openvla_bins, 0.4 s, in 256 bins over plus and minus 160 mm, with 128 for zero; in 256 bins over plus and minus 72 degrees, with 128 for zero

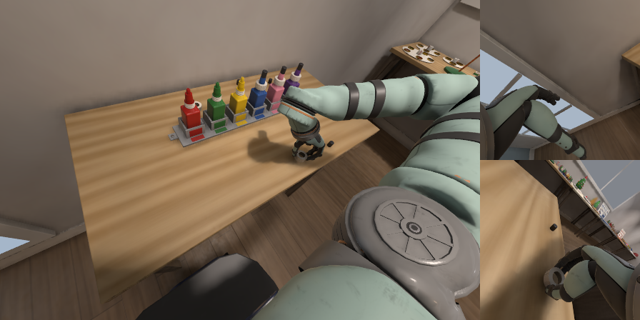R 191 -17 513, -17 54 82, 99 11 13, 29, tips 12 19 104, 18 60 105, 3 60 105. L -501 57 8, -17 54 83, 75 61 -24, 81, tips 13 10 103, 18 -89 104, 3 -90 105. Base. Camera 406, 17 -54 -83

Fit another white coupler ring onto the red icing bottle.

103 98 93 132 116 109 46 128 128 128 128 128 128 128 128 128 128 128 128 128 128 128 255 128 128 128 128 128 128 128 128 128 128 128 128
